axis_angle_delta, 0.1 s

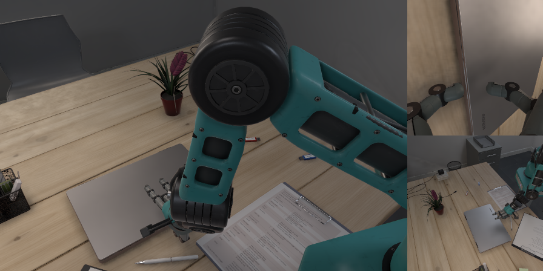R 357 369 40, 58 19 -79, 75 24 61, 22, tips 0 -19 108, 19 85 110, 0 18 109, -19 85 110. Camera -127 442 676, 74 -23 -63, -29 -96 1

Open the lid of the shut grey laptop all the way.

position: 0.6 0.1 -1.6; thumb: 0.0 0.0 0.0; index: 0.0 0.1 -0.1; middle: 0.0 0.1 0.0; ring: 0.0 0.1 -0.1
